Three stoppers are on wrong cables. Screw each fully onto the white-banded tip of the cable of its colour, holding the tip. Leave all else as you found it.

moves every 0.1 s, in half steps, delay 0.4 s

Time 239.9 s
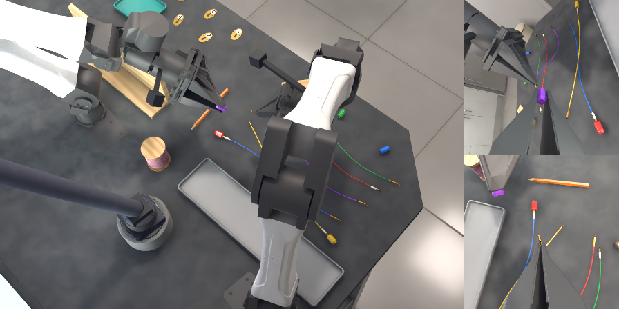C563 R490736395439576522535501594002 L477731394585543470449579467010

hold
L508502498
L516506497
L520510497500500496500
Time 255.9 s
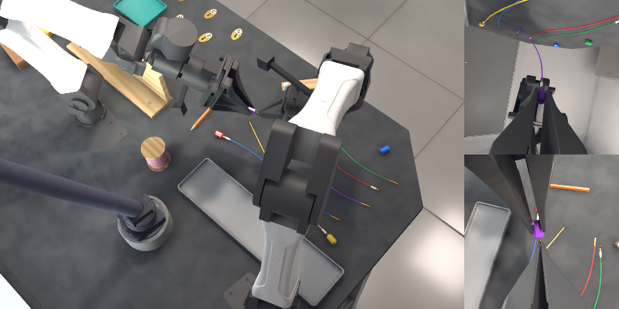C563 R491735394438575523535500594002 L487736394587540471538484591010

L502500502616552460500
L502500502614550460500
L502498502606548463500
L500498502569530477500
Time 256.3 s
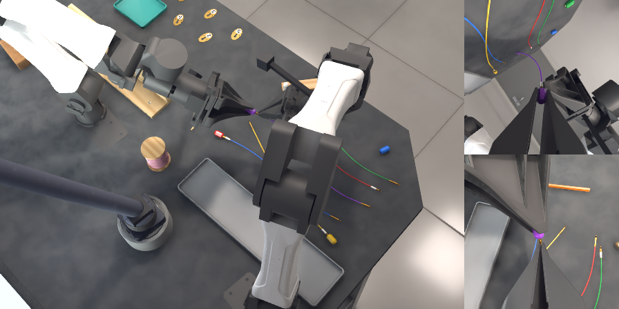C563 R491736394438575523535500594002 L487736394587539470549421538010

L500498498532514490500
L500500500
hold
L500500500500500498509
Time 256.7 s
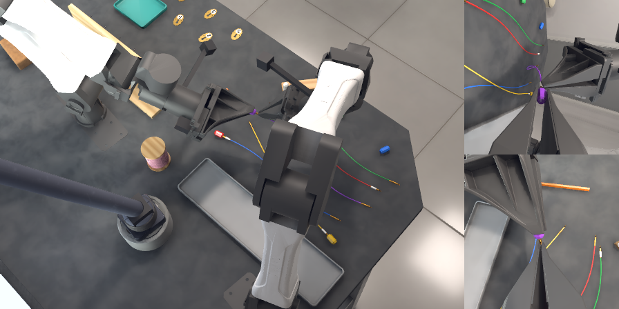C563 R491736394438575523535500594002 L487736394587539470525413459010

hold
hold
hold
L500498500492496502516
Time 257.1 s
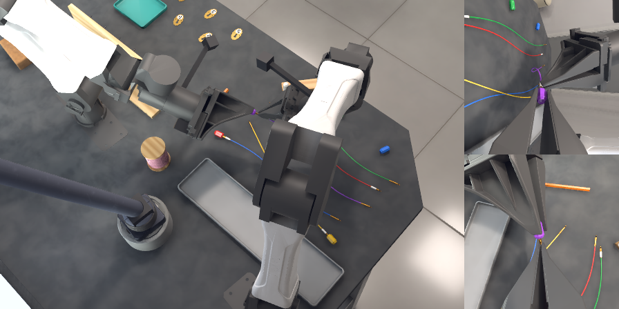C563 R491736394438575523535500594002 L487736394587540470524414456019

L502498500455480514500
L502500500415462528500
L500500498392450535500
L498502498388448540500
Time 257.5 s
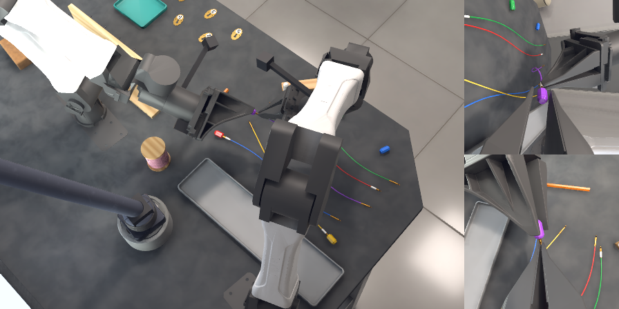C563 R491736394438575523535500594002 L487736394587539470524414456031

L498500498386448540500
L496500496386448540500
L496500496386446538500
L498500496384446540500
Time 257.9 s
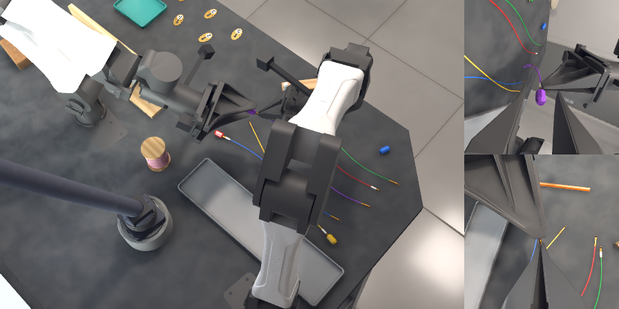C563 R491736394438575523535500594002 L487736394587539470544411513035

L500498498384448538500
L500498498384450538500
L498500498384448540500
L500498498384448540500
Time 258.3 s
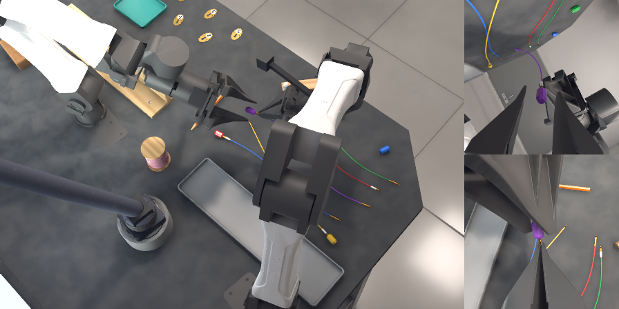C563 R491736394438575523535500594002 L487736393588539472542469586035

L500496498384448538500
L502498500384448538500
L502498500384448538500
L502496502384448536500
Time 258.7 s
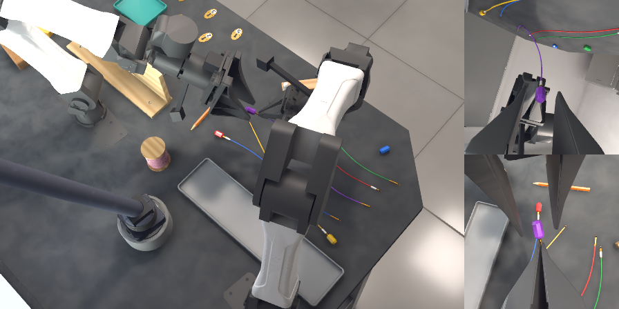C563 R491736394438575523535500594002 L487736393587539471514537592035

L502496502384448536500
L502496502392452533474
L500498500429470522500
L500498500
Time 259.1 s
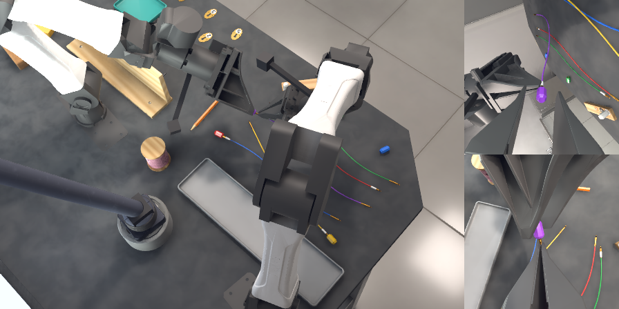C563 R491736394438575523535500594002 L487736393587540472469590530035

hold
L500498498498500498497
hold
L502498500508504496500
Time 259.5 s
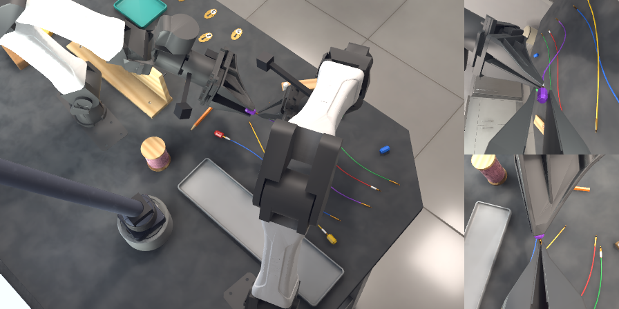C563 R491736394438575523535500594002 L487736394587540472453586477011

L500498500545520486500
L500498498583538472500
L498498498606550465500
L498498498614554462500
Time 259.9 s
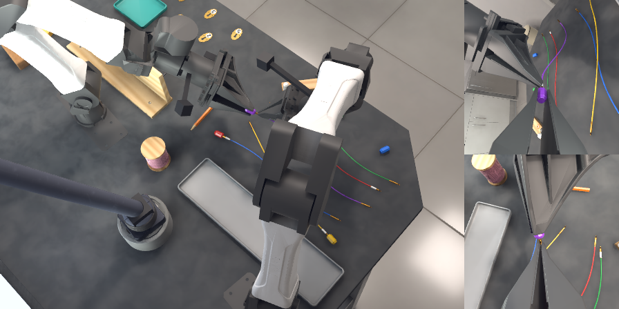C563 R491735394438575523535500594002 L487736394587540472454585476010

L500500500616552462500
L500500500616552462500
L500502502618552460500
L500502502616552460500
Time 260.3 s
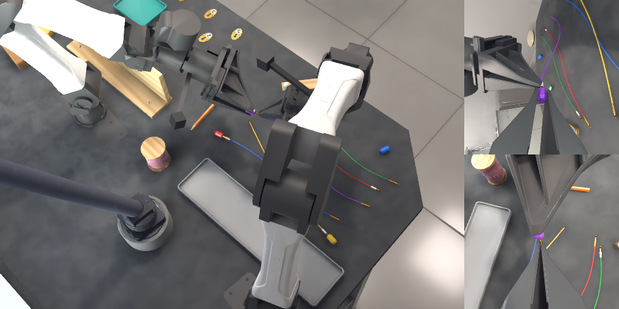C563 R491735394438575523535500594002 L487735393587539471471590533010

L500502502616552462500
L500502500616552464500
L500500502616552464500
L500500502614552462500
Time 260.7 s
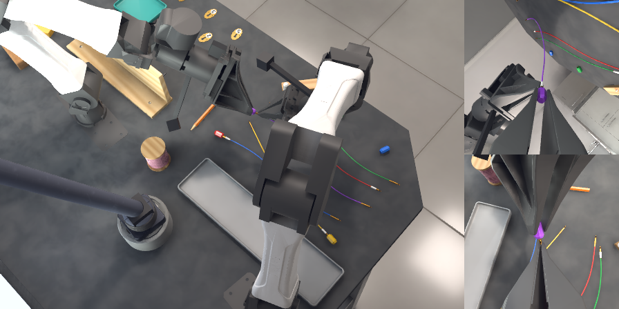C563 R491736394438575523535500594002 L487736393587539471511542590010

L500500502614552462500
L500500502614552462500
L500498502616552462500
L500498502616552460500
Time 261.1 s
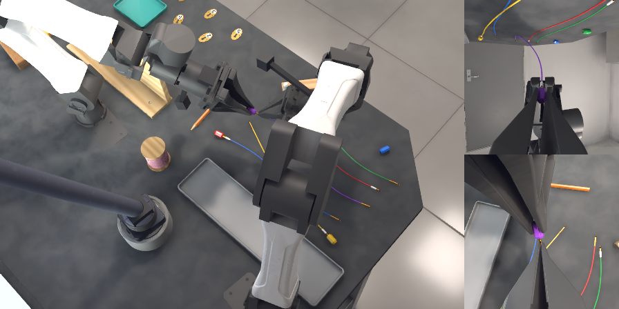C563 R491736394438575523535500594002 L487736394587540471543465583010

L502498502616552460500
L502498502606546465500
L500498502571530476500
L500498500
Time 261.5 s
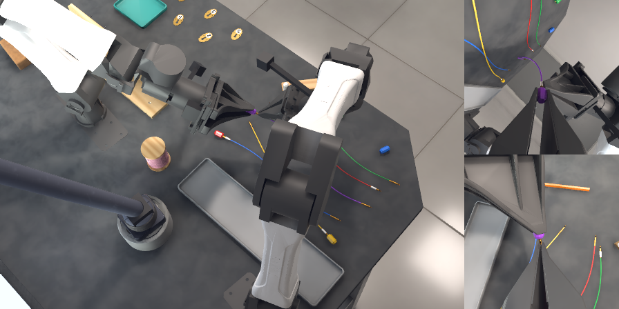C563 R491736394438575523535500594002 L487736394587540471546413518010

hold
hold
L500498500500500498509
hold
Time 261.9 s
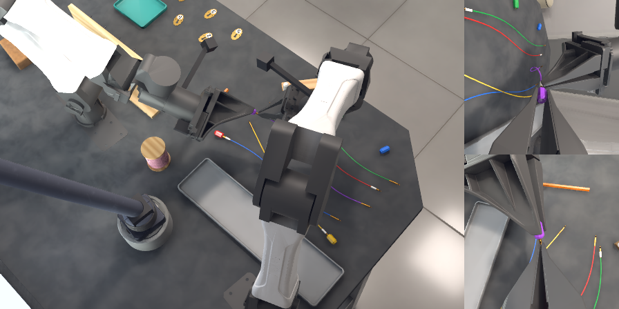C563 R491736394438575523535500594002 L487736394587540471525414456010

hold
hold
L502498500492496502516
L502498500455480514500
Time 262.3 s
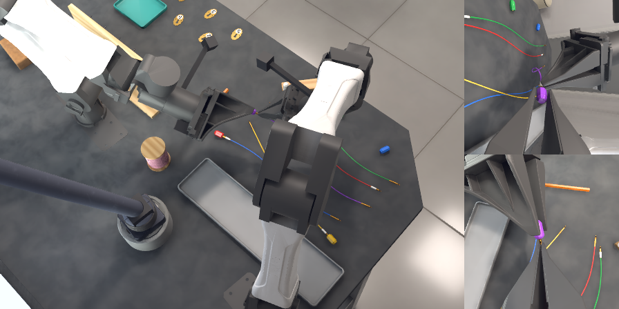C563 R491736394438575523535500594002 L487736394587540471525414456019

L502498500415462526500
L500500500392450535500
L498502498386448538500
L496502496384448538500
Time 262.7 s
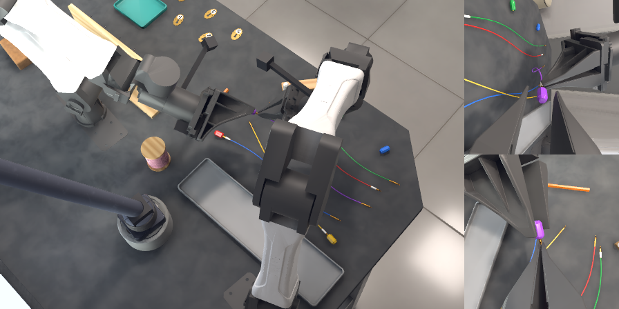C563 R491736394438575523535500594002 L487736394587540471526413459035

L498502496384448538500
L498500498384448538500
L498498498384448538500
L498500498384448540500
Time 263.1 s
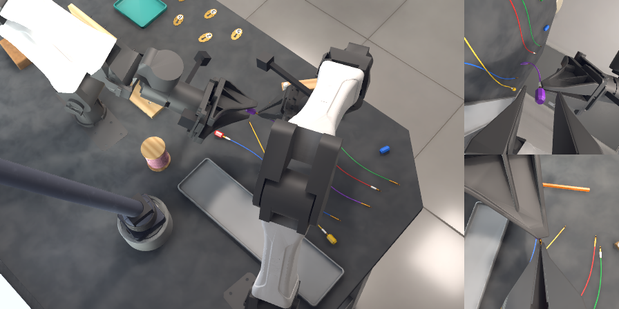C563 R491736394438575523535500594002 L487736394587539471547418532035

L500498498384448540500
L500498498384448538500
L500498498384448538500
L500498498384448538500
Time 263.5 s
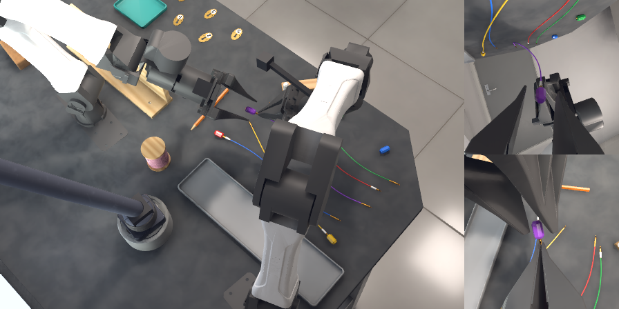C563 R491736394438575523535500594002 L487736394588539472535488593035

L502498498382448538500
L502496500384448536500
L502496500384448536500
L502496502386450536500
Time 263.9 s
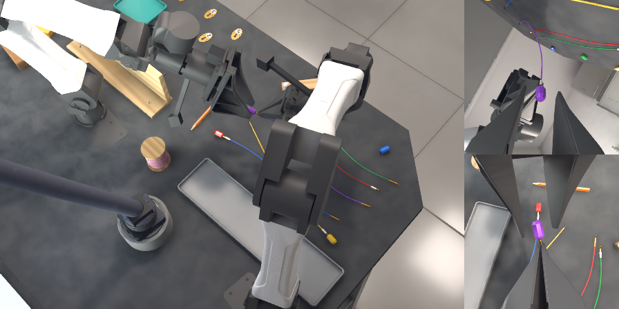C563 R491736394438575523535500594002 L487736393588540472503554584035

L502498502393454531474
L502496502429468520500
hold
L502496502492496502497
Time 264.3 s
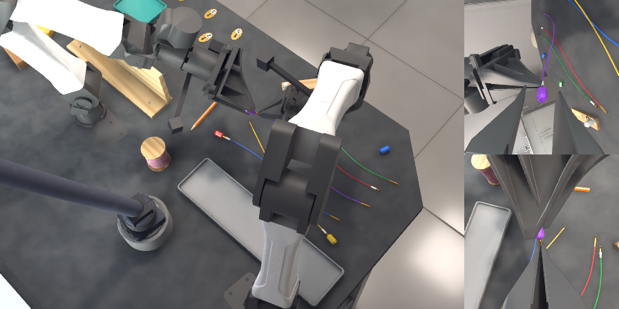C563 R491736394438575523535500594002 L487735393587540472464591520035

hold
hold
L502496500508504496500
L500498498545520484500
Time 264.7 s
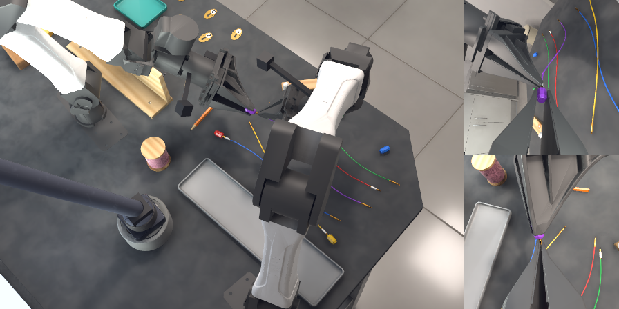C563 R491735394438575523535500594002 L487735394587540472453585476011

L500498496583538472500
L500498498606548465500
L500500500614552462500
L500500500618554462500
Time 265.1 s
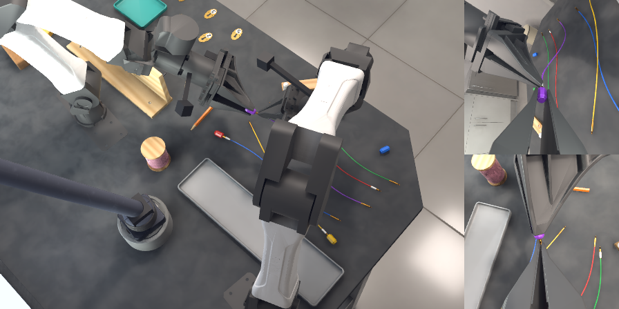C563 R491735394438575523535500594002 L487735394587540472455589487010

L500502500618552462500
L500502500616552462500
L500502502616552462500
L498502502616552464500
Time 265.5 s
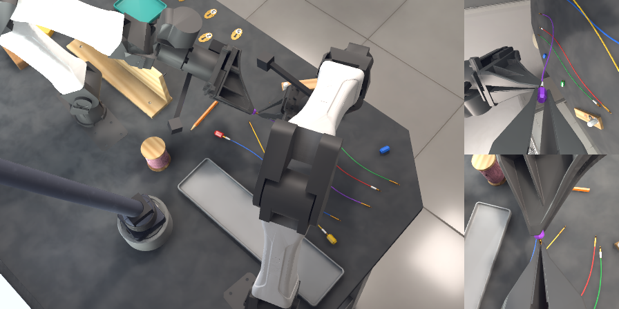C563 R491735394438575523535500594002 L487736393587539471484578560010

L498502502618552462500
L498502502616552464500
L498502502616552464500
L500502502616552464500
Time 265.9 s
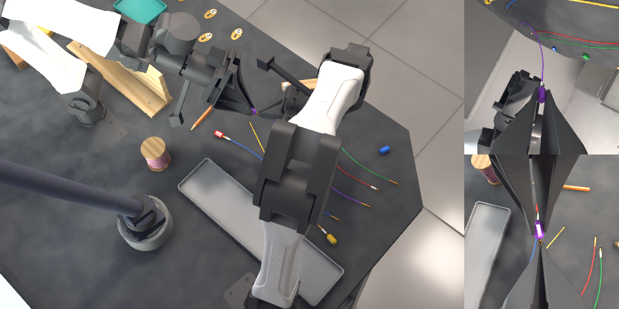C563 R491736394438575523535500594002 L487736393588539471525514596010

L500500502614552464500
L500500502616552462500
L500500502616552462500
L500498504616552462500
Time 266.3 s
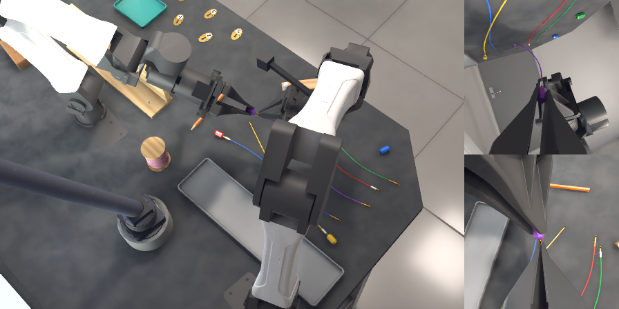C563 R491736394438575523535500594002 L487736394587539471549433556010

L502498504606546465500
L502498502571530476500
L500498500531514488500
L500498500
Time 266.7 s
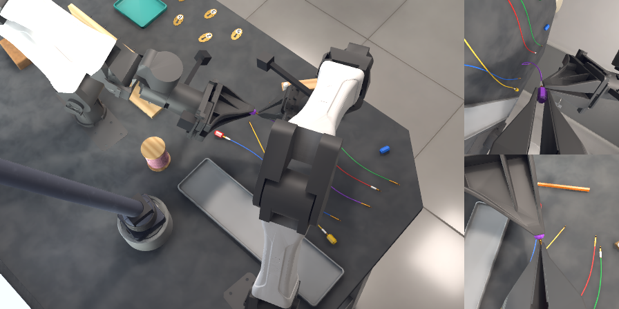C563 R491735394438575523535500594002 L487736394587540471538408487010

hold
L500500500500500500500
hold
hold
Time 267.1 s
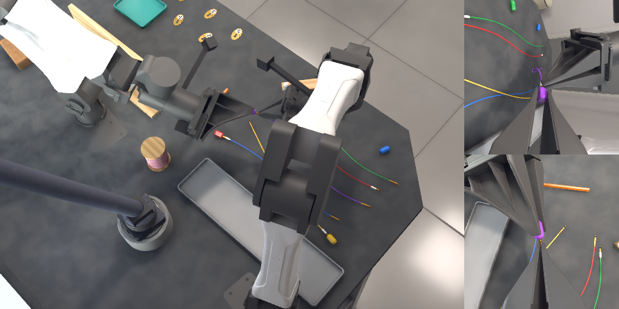C563 R491736394438575523535500594002 L487736394587540472525414455010

hold
L500500500500500500509
hold
L500500500496498500517
L500500500462482510500
L500498500421464524500
L500498500396452533500
L498500500386448538500
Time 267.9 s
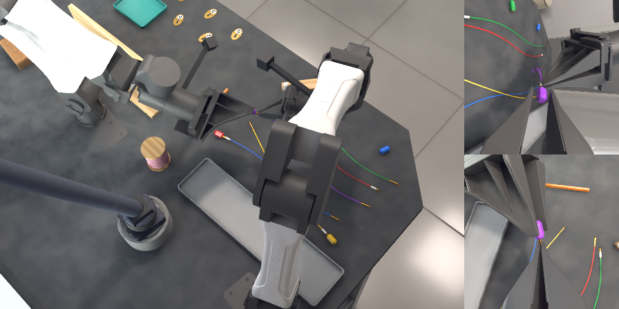C563 R491736394438575523535500594002 L487736394587540471525414456036

L498502498386448538500
L498502498384448538500
L498500498384448538500
L500498496384448538500
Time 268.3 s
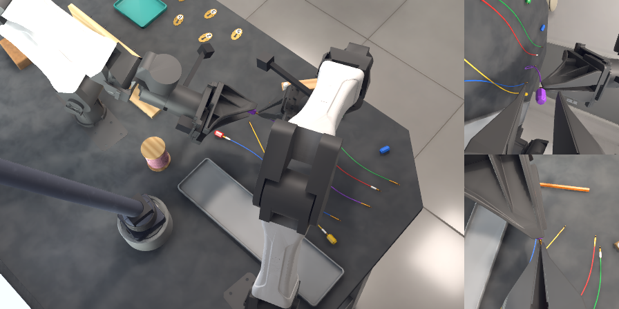C563 R491736394438575523535500594002 L487736394588539472543410508036

L500498496384448538500
L500498498384448538500
L498500498382448538500
L500500498382448538500
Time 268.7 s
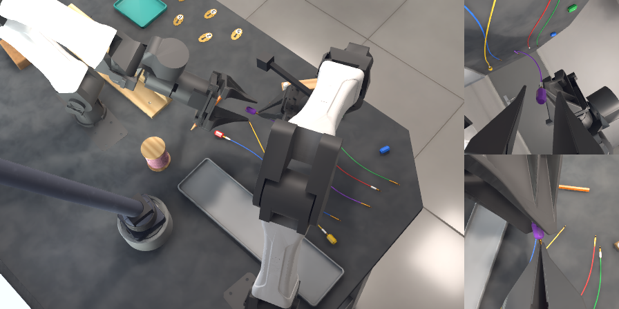C563 R491736394438575523535500594002 L487736394588539472543465583036

L500498498384448538500
L502498498386448536500
L502496500384448536500
L502496500384448536500
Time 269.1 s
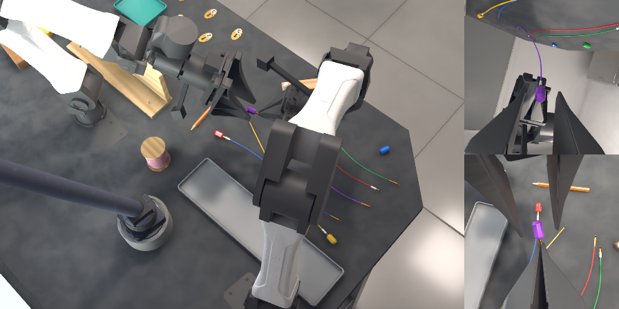C563 R491736394438575523535500594002 L487736393588539472510542590036

L502496500384448536500
L502496502388450534473
L502496500421466522500
L500496500460484510500
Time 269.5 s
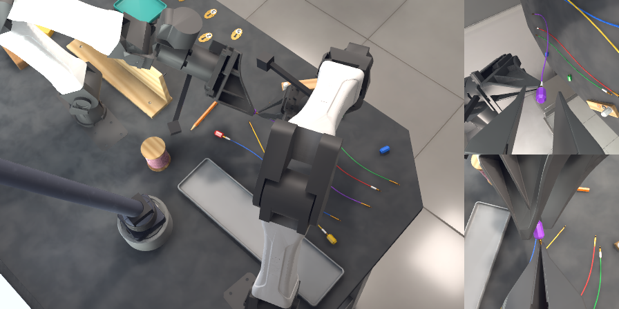C563 R491736394438575523535500594002 L487736393587540472475586544036

hold
L500496498498500500497
hold
L502496500504502498500
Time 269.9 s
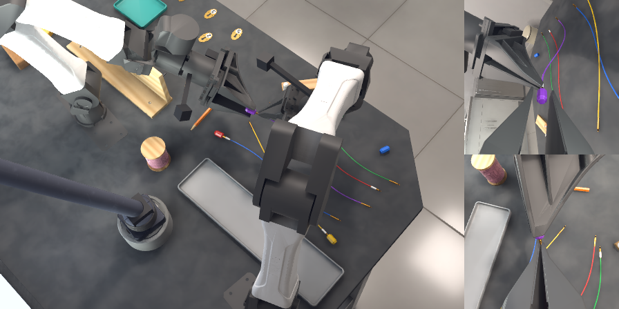C563 R491736394438575523535500594002 L488736394587540472454586478011

L502498500537518486500
L500498498577536474500
L500498498604548465500
L500500498612552462500
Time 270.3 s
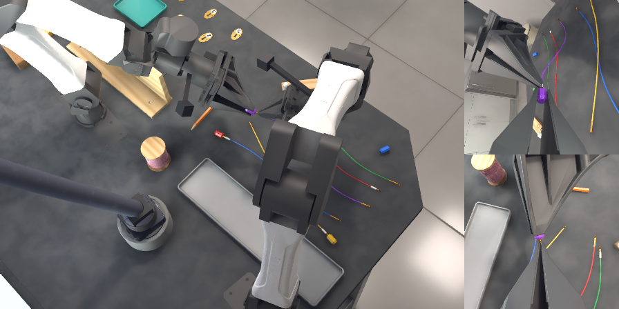C563 R491735394438575523535500594002 L488735394587540472454585477010

L500500500614552462500
L500500500616550464500
L500500502616552462500
L500502502616552462500
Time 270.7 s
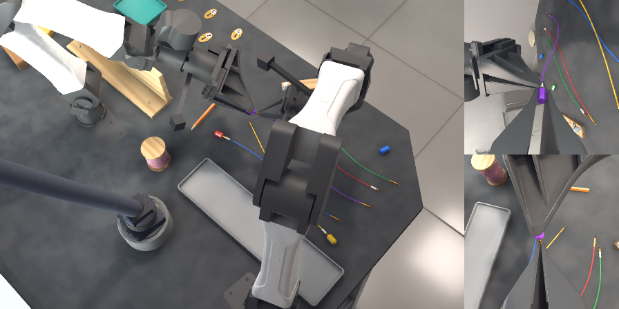C563 R491735394438575523535500594002 L488736393587539471474588540010

L498502502616552462500
L498500502616550464500
L498500502616552464500
L500502502616552464500
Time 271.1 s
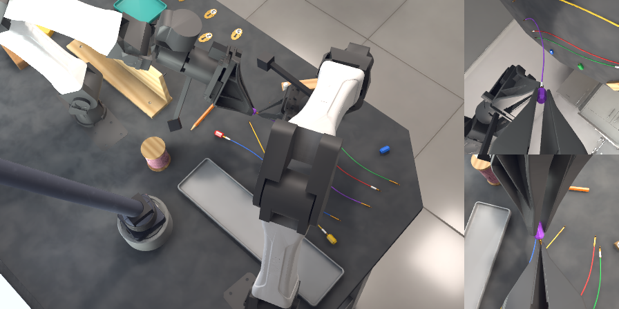C563 R491736394438575523535500594002 L487736393588539471519527594010

L500502502616552464500
L500500502614552464500
L500500502614552462500
L500500502616552462500
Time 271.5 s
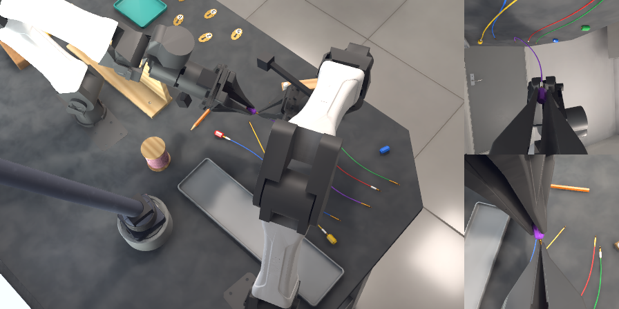C563 R491735394438575523535500594002 L487736394587539472544459580010

L500498504616550462500
L500498504612548464500
L500498504579534474500
hold
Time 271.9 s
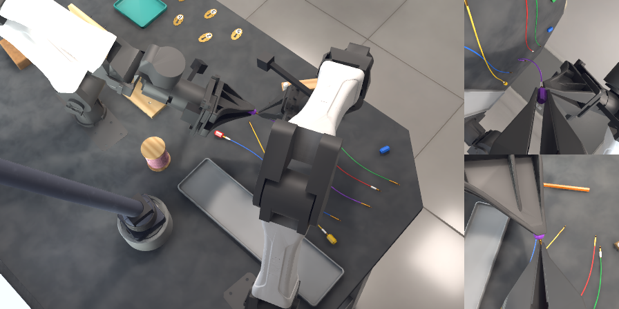C563 R491736394438575523535500594002 L487736394587539471544411512010

hold
hold
L500500500502500498509
hold
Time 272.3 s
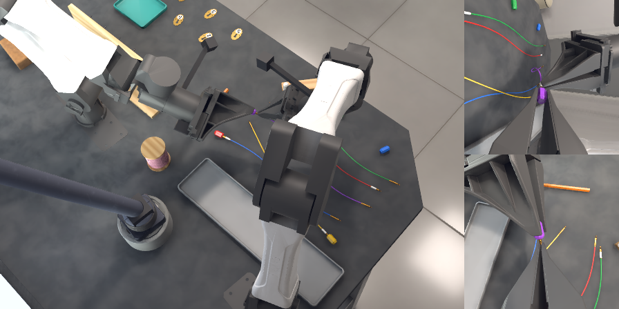C563 R491735394438575523535500594002 L487736394587540471524414455010

hold
L502496502
L502496502480490505516
L500498500441472517500
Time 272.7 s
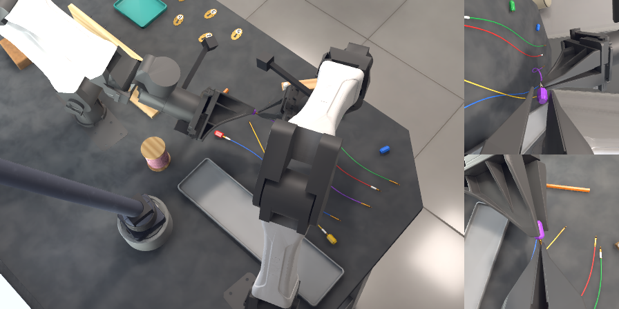C563 R491735394438575523535500594002 L487736394587540471524414455019

L500498500405456529500
L498500498390450536500
L498502498388448538500
L498502496384448538500
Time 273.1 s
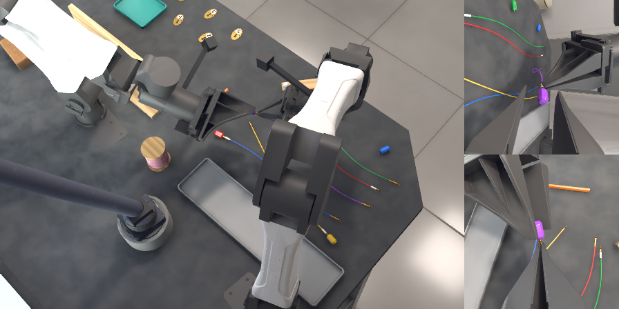C563 R491735394438575523535500594002 L487736394588539472530410469035

L498500496384448538500
L498500496384448536500
L498498496386448536500
L500498496384448536500
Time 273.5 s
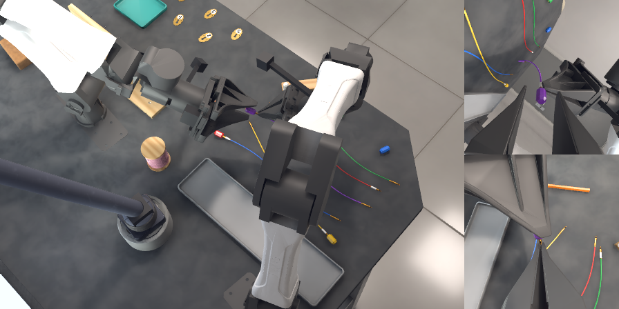C563 R491735394438575523535500594002 L487736394588539472548426547035

L500498498384450536500
L500500498384450538500
L500498498384450538500
L502496498384448536500
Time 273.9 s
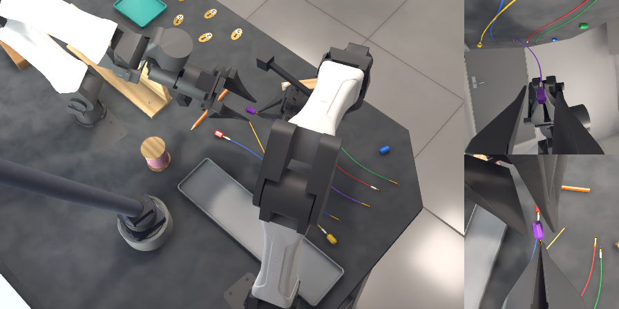C563 R491735394438575523535500594002 L487736393588539473529503596035

L502496500386448536500
L502494500386450536500
L502496500386450534500
L502496500384448534500
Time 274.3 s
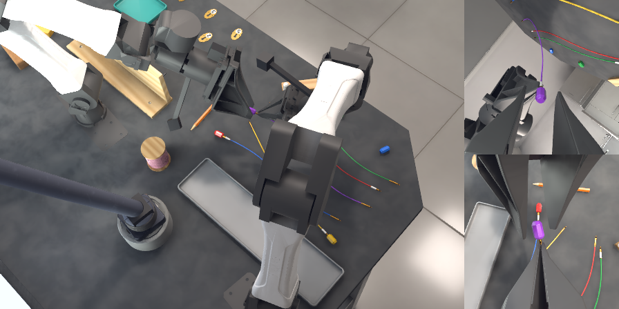C563 R491735394438575523535500594002 L487736393588540473489572569035

L502496502403456529474
L502496500441474517500
L500498500
hold
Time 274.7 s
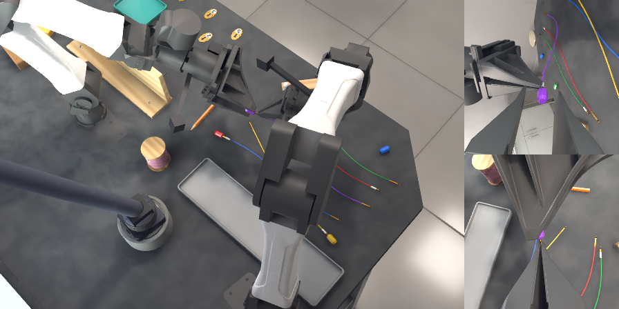C563 R491735394438575523535500594002 L488735393588540473460592506035

L500498498518510493497
L500498498557528481500
L500498496593544469500
L500500498610552464500
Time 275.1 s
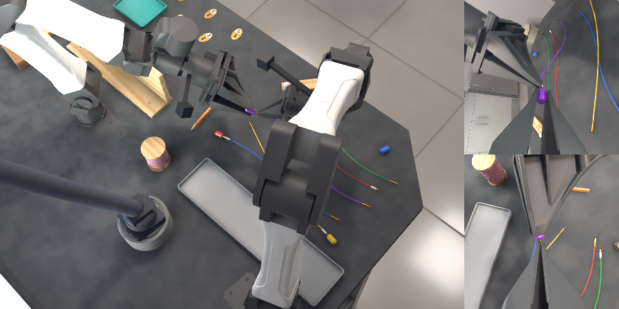C563 R491735394437574523535500594002 L488735393588540473454586478011

L500500500614552462500
L500500500616552462500
L500500500616552462500
L498500502618552462500
